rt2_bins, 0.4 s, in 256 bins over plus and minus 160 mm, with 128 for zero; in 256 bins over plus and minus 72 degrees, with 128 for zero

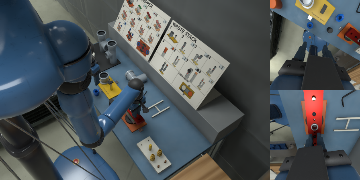R 403 -143 104, 0 0 -100, 100 -1 0, 16. L 338 132 201, 0 0 -100, 18 -98 0, 57. Base. Camera -120 -689 1204, 44 47 -77, 72 -69 0

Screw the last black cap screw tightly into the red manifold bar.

0 128 128 128 128 128 186 254 128 128 128 128 128 128 102 128 128 128
